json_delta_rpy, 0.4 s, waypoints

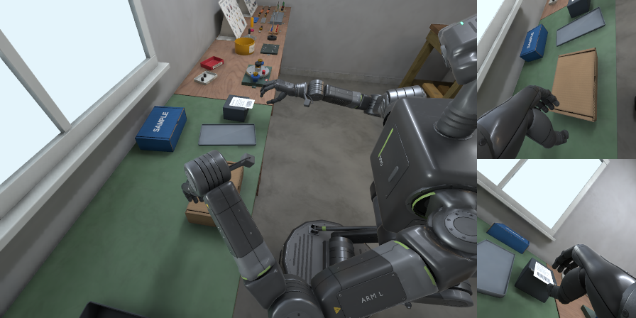R 495 -420 925, 72 1 -69, 69 1 72, 32, tips 15 23 124, 21 70 125, 4 70 125, -13 71 122, -28 72 109. L 551 190 951, -13 18 -98, -69 69 21, 52, tips 15 -13 124, 21 -80 125, 4 -80 125, -13 -81 122, -27 -83 109. Base. Camera 389 470 1489, 17 -64 -74, -97 -26 0

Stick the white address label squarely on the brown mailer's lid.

{"right": {"position": {"x": 41.4, "y": -2.6, "z": -46.8}, "rotation": {"roll": -0.1, "pitch": 0.1, "yaw": 0.4}, "thumb": {"thumb_x": -0.5, "thumb_y": -0.4, "thumb_z": 0.3}, "index": {"index_x": 0.0, "index_y": 0.3, "index_z": -0.3}, "middle": {"middle_x": 0.0, "middle_y": 0.1, "middle_z": 0.0}, "ring": {"ring_x": 0.0, "ring_y": 0.0, "ring_z": -0.7}, "little": {"little_x": 0.1, "little_y": 0.5, "little_z": 0.0}}, "left": {"position": {"x": 2.8, "y": 4.3, "z": 0.1}, "rotation": {"roll": 0.1, "pitch": 0.0, "yaw": 0.0}, "thumb": {"thumb_x": 0.1, "thumb_y": -0.4, "thumb_z": 0.2}, "index": {"index_x": 0.0, "index_y": -0.1, "index_z": 0.0}, "middle": {"middle_x": 0.0, "middle_y": -0.7, "middle_z": 0.0}, "ring": {"ring_x": 0.0, "ring_y": 0.7, "ring_z": 0.0}, "little": {"little_x": 0.0, "little_y": 0.2, "little_z": 0.0}}, "base": {"forward": 0.0, "left": 0.2, "turn_left": 0.0}}
